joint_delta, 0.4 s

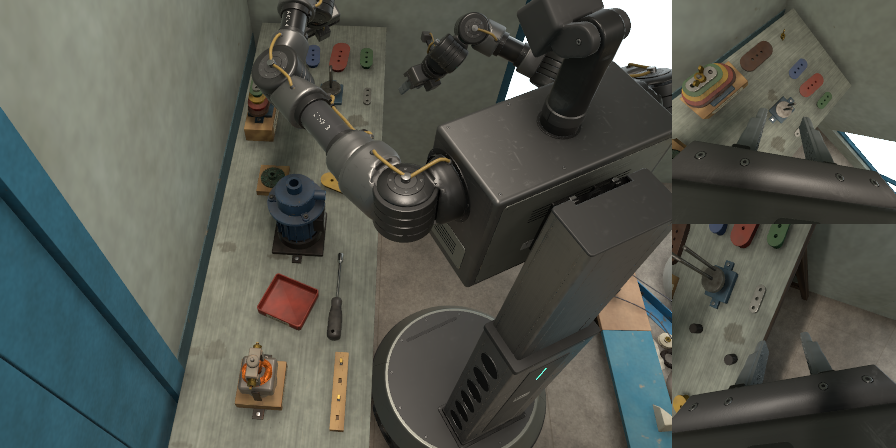R joints 52 17 -48 83 -76 -54 -63, 641 -110 105, 47 17 -87, 12 -99 -12, 46. L joints 85 14 -67 58 -76 -30 -50, 758 128 282, 50 -12 -86, 7 -98 18, 46. Torso joints 785. Base. Camera -376 579 1265, 50 -22 -84, -42 -91 -1

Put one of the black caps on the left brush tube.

R501499499496504500496500 L500500499497503501496500 B500500500
